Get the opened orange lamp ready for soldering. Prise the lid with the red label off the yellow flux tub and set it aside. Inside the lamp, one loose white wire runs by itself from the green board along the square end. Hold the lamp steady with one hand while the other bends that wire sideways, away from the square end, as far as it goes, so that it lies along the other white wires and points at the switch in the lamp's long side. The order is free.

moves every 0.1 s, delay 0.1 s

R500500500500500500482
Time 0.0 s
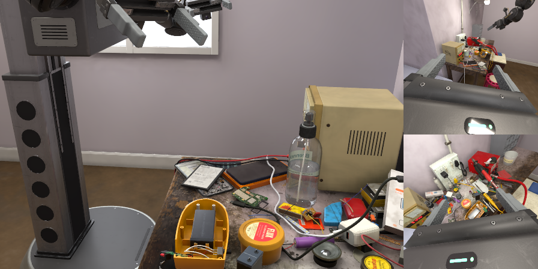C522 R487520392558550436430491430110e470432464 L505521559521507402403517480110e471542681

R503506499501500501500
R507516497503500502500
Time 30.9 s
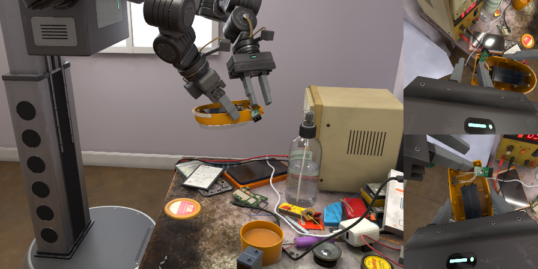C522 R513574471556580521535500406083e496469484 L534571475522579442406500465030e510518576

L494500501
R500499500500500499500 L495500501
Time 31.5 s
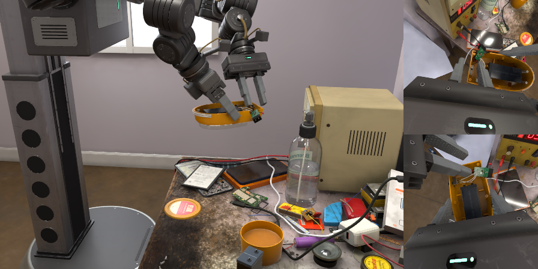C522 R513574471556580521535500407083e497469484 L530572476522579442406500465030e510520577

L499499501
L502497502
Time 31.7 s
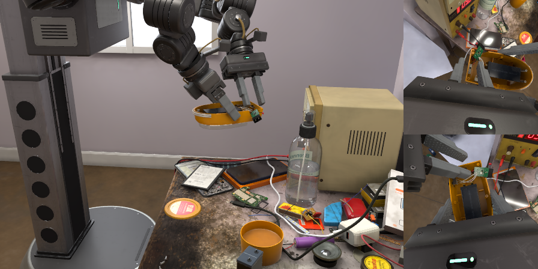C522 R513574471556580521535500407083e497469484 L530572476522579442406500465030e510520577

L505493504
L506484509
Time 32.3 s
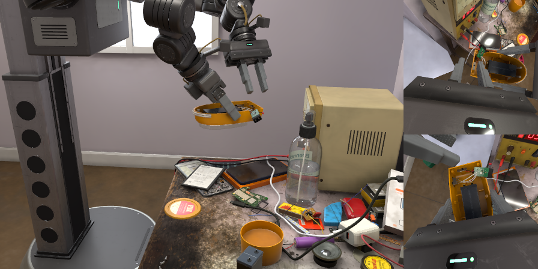C522 R513574471556580521536500407083e497469484 L532563481522579442406500465030e512515581

hold
hold
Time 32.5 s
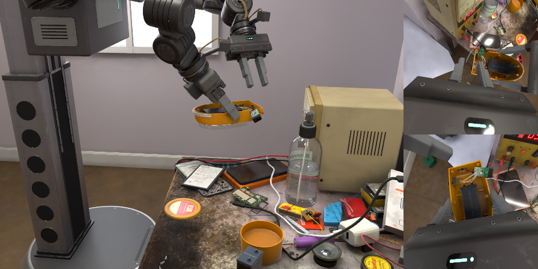C522 R513574471556580521536500407083e497469484 L532561482522579442406500465030e513513583

hold
hold
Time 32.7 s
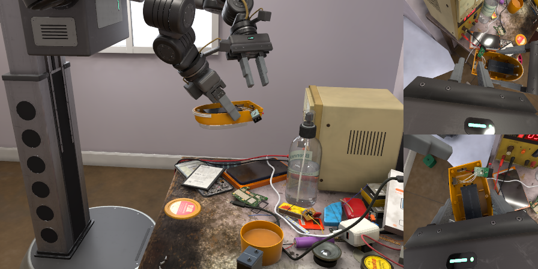C522 R513574471556580521535500407083e497469484 L532561482521579442406499465030e513513582

R499498490500507500500 L495497509500500500540
R498499478500514500500 L490494519500500500540
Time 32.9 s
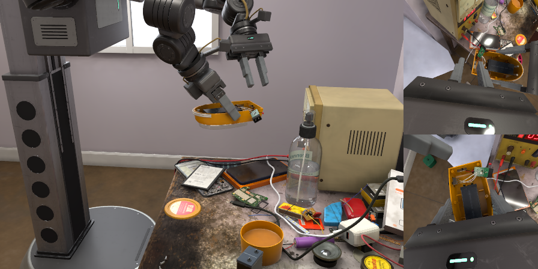C522 R513574471557580521535500406083e497469484 L532561482521579442406499465030e513513582

R496499471500517500500 L485490528500500500540
R496499469500518500500 L482489534500500500540
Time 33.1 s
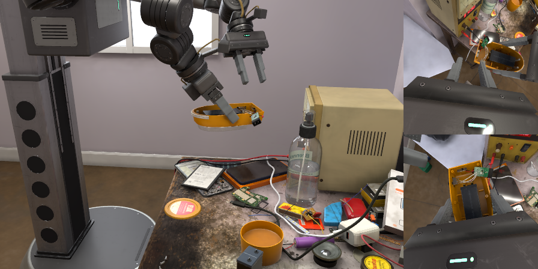C522 R513574465558580514523500403083e497469483 L530559487521579442406500465045e514513586

R496499469500519500500 L481488537500500500540e508491535
R496499468500520500500 L480488538500500500540e507484534
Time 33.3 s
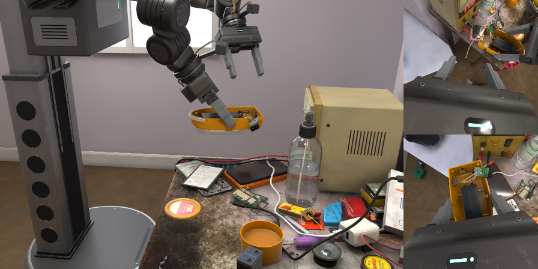C522 R512574458560580506510500401083e497470482 L526557494521579442406500465074e515513592

R495499469499520500500 L481489536500500500529e506478533
R495499469499519500500 L482490533e504477530
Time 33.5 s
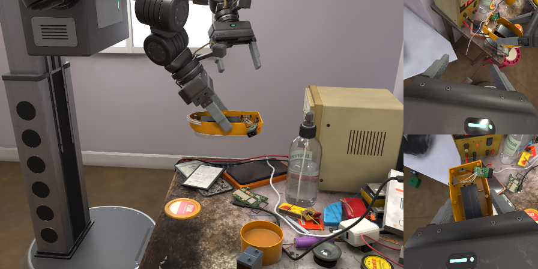C522 R511574452560580498496500400083e497471482 L522554502522578442406500465103e517510599

R495499469500519500500 L486492526
R495499468500520500500 L490494517e501486515
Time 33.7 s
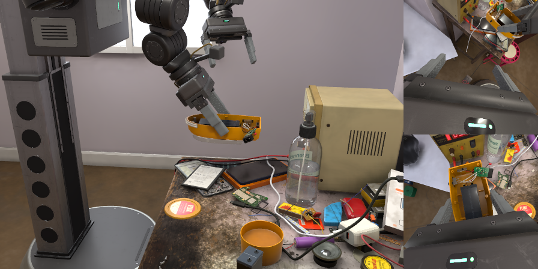C522 R510574445559580489482500402083e498473485 L518552509522578442406500465110e518506606

R496500469499519500500 L495498508
R496500469499519500500e502514519
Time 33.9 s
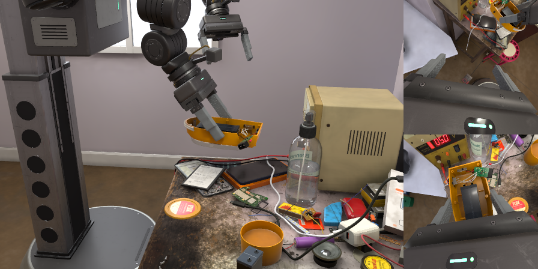C522 R509574439557580481468500405083e498475487 L517551511522578442406500465110e518503609

R494501470499520500500e501515518
R494501470499520500500
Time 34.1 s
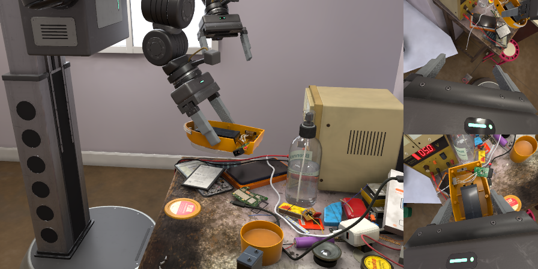C522 R509574432554580474455500410083e499478491 L516551512522578442406500465110e518502610

R494501470499520500500
R494500471500519500500
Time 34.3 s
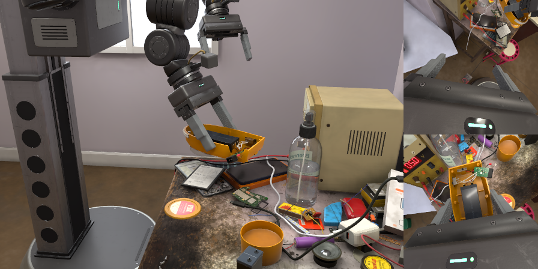C522 R507575426549580466443500418083e499481494 L516551512522579442406500465110e518502610

R494501471500519500500
R493502471499519500500
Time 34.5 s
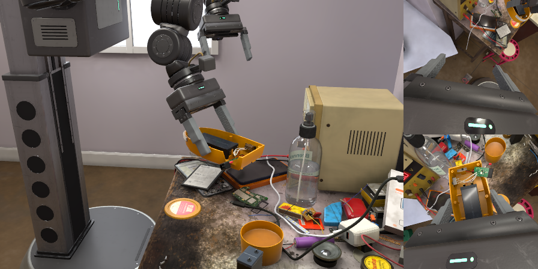C522 R506575420544580460432501426083e499484496 L516551512522579442406500465110e518502610

R493502472499520500500
R493502473500520500500e502511498
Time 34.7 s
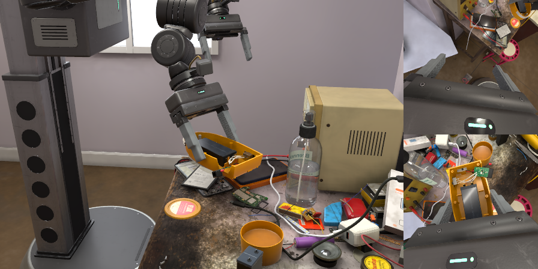C522 R505576414538580454423500436083e500488497 L516551512522579442406500465110e518502610

R493503472500520500500e502508494
R493503472499519500500e502507492
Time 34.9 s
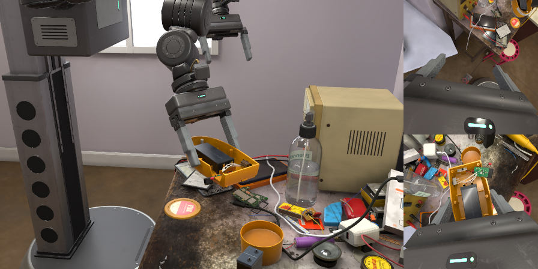C522 R504576409533580450416501446083e500490497 L516551512522579442406500465110e518502610

R493503473499519501500e502508491
R494503474500519501500
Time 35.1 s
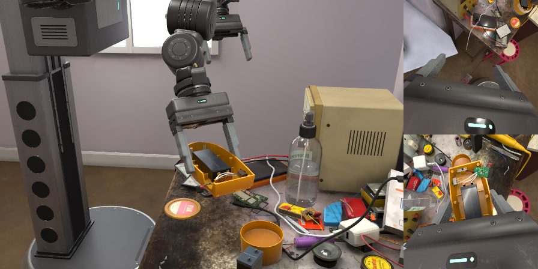C522 R502577403526580446409501458083e500492495 L516551512522579442406500465110e518502610

R493503474500519500500
R493503474500519500500
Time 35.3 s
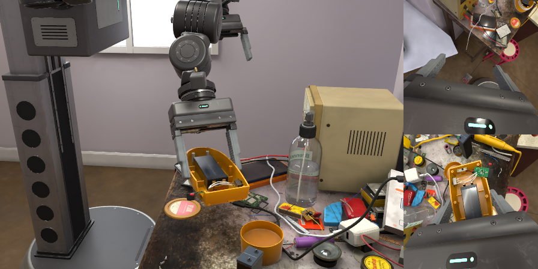C522 R501578396515580442403500474083e501494493 L516551512522579442406500465110e518502610

R493504474500519500500
R493507474499519500500
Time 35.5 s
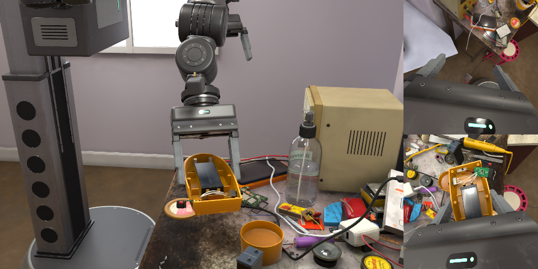C522 R499579391507580441401500488083e501495489 L516551512522579442406500465110e518502610

R493516475499515500500
R495525478500510500500
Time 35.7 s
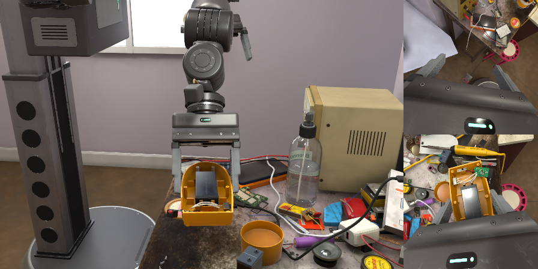C522 R498581385499580440400500501083e502497484 L516551512522579442406500465110e518502610

R496529483500506500500
R498525489
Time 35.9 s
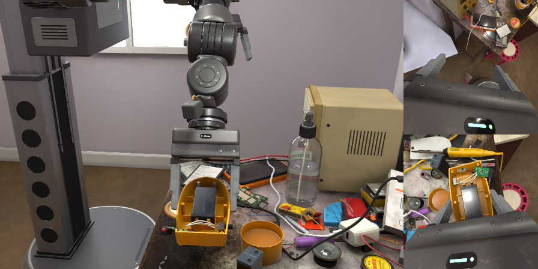C522 R497586382496580440400500507083e502501479 L516551512522579442406500465110e518502610

R499518496
R500510499
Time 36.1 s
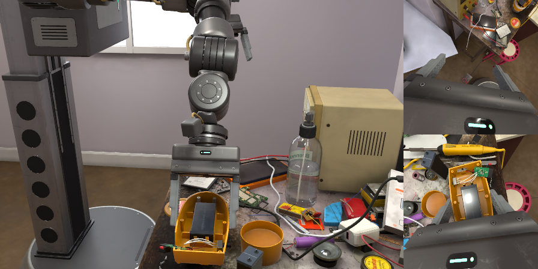C522 R497592379494580440400500509083e501506476 L516551511522579442406500465110e518502610

R500506501
R500503501500500500511
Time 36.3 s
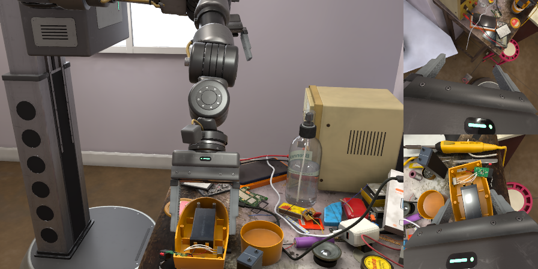C522 R497595378494580440400500509083e501508475 L516551512522579442406500465110e518502610

hold
hold
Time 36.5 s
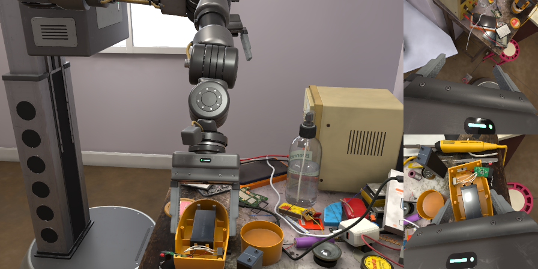C522 R497595378495580440400500509083e501508475 L516551512522579442406500465110e518502610

hold
hold
hold
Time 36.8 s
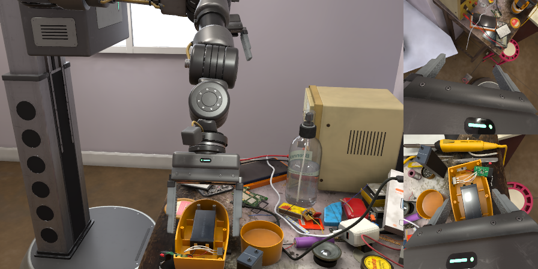C522 R497595379494580440400500509094e501508475 L516551512522579442406500465110e518502610

R500491502
R500481504
R498472508500498500500e502475510 Le500501500
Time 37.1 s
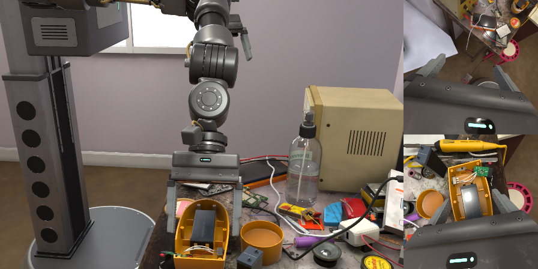C522 R497594379494580440400500509094e501508476 L516551512522579442406500465110e518502610

R495467513500497500516
R492464521500493500500
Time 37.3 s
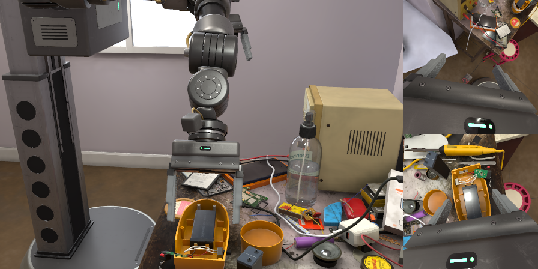C522 R497590380495580440400500508094e502503477 L516551512522579442406500465110e518502610

R488464526500490500500
R487467526500488500500
